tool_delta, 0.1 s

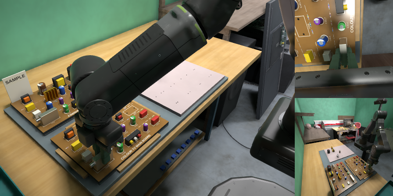R -104 469 379, 0 100 0, 76 0 -65, 14. Camera 1291, 1 60 80, 100 -1 0

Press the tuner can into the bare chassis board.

R501501510500501500487
